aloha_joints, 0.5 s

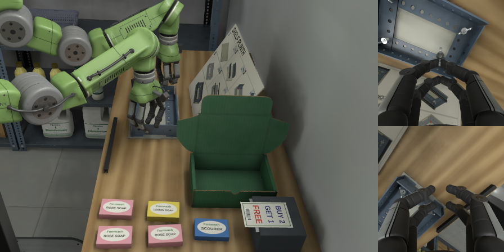R joints -40 3 58 46 123 136 -59, 460 91 89, 5 -9 -99, -69 -72 3, 19, tips 18 -18 147, 18 17 147, -18 17 147, -18 -17 146. L joints 16 1 50 63 118 151 34, 515 326 99, 0 0 -100, -39 92 0, 0, tips 18 4 146, 18 -9 146, -18 -5 145, -18 4 145. Torso joints 822. Base. Camera 503 -823 791, 7 79 -61, 100 -4 6
[0.284, 0.020, 0.866, 1.102, 2.052, 2.628, 0.595, 0.00, 0.018, 0.004, 0.146, 0.018, -0.009, 0.146, -0.018, -0.005, 0.145, -0.018, 0.004, 0.145, -0.703, 0.051, 1.008, 0.797, 2.144, 2.375, -1.032, 0.15, 0.018, -0.018, 0.147, 0.018, 0.017, 0.147, -0.018, 0.017, 0.147, -0.018, -0.017, 0.146, 0.822, 0.000, 0.000, 0.000]

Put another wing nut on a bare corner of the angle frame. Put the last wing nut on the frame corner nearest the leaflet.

[0.288, -0.019, 0.975, 0.999, 2.112, 2.558, 0.066, 0.00, 0.018, -0.022, 0.130, 0.018, 0.030, 0.117, -0.018, 0.030, 0.119, -0.018, -0.032, 0.118, -0.703, 0.051, 1.007, 0.796, 2.144, 2.375, -1.032, 0.15, 0.019, -0.017, 0.146, 0.018, 0.017, 0.147, -0.018, 0.017, 0.146, -0.018, -0.017, 0.146, 0.822, 0.000, 0.000, -0.001]
